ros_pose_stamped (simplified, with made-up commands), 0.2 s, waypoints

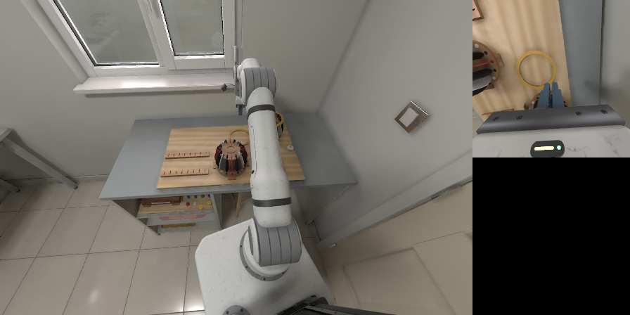R 735 -176 164, 1 0 -100, 92 -39 1, 4. Base. Head -20 52. Camera -6 124 760, 58 -22 -78, -35 -94 0
pose: {position: {x: 0.7353, y: -0.1761, z: 0.1635}, orientation: {x: 0.833, y: 0.553, z: 0.005, w: 0.004}}
gripper: {position: 0.0041}
base: {forward: 0.0000, left: 0.0000, turn_left: 0.000}
head: {pan: -0.355, tilt: 0.902}

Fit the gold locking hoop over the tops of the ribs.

pose: {position: {x: 0.7417, y: -0.1806, z: 0.1223}, orientation: {x: 0.833, y: 0.553, z: 0.005, w: 0.003}}
gripper: {position: 0.0260}
